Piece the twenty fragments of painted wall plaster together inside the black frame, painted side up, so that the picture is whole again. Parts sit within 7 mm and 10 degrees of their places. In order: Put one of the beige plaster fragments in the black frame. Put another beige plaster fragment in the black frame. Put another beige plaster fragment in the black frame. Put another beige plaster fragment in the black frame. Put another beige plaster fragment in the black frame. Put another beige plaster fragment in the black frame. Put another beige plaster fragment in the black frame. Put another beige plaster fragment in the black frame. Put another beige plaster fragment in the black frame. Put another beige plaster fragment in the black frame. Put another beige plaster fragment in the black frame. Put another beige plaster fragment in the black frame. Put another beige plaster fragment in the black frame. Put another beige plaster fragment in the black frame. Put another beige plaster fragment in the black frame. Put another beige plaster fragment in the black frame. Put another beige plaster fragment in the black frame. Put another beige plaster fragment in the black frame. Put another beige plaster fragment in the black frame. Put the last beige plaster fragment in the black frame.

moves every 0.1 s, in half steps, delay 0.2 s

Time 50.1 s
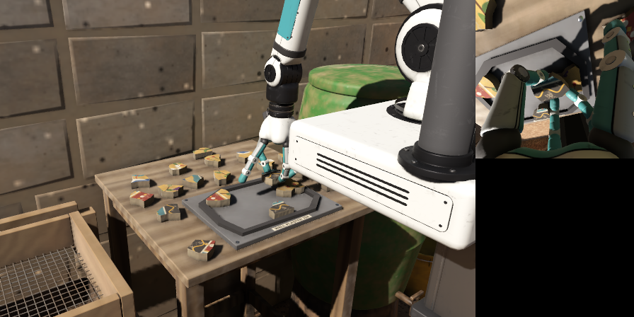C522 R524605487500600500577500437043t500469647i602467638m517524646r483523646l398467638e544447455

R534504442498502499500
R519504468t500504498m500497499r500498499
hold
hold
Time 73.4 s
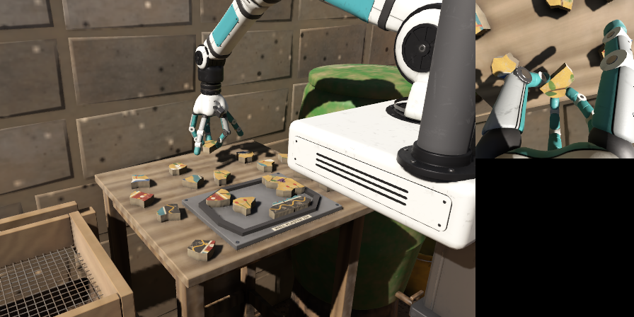C522 R477605545500600500410499544038t500474646i602467638m517522646r484521647l398467638e526481476

R539498433500408500500
R538498435500408500500
R538498435498408499500l500500499
R537496432498408499500
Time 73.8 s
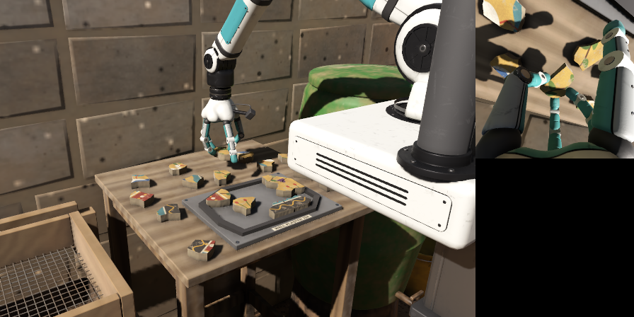C522 R485605531500600501403500476038t500474646i602467638m517522646r484521647l398467638e529470470

R537498432500410500500m498498499l500501500
R538498435500410500500
R538498435498408499500
R538498435498408499500
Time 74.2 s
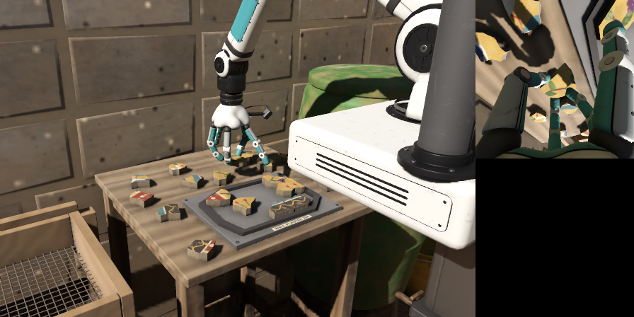C522 R493605516500600501440500420038t500474646i602467638m517522646r484521647l398467638e531461465

R539498433500408500500
R538498435500412500500
R530500447498426499500
R523504461498444499500
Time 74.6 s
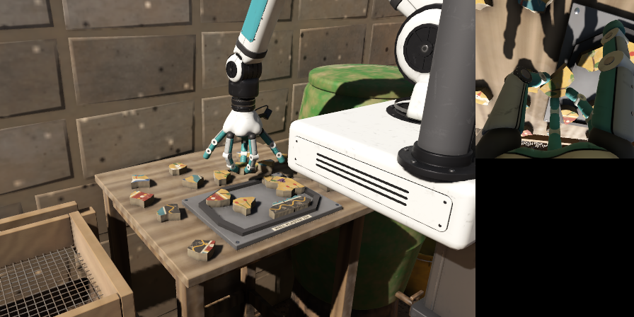C522 R500605502500600500505500400038t500474646i602467638m517522646r484521647l398468638e534455459

R513504479500470500500
hold
hold
R504498501500500500500
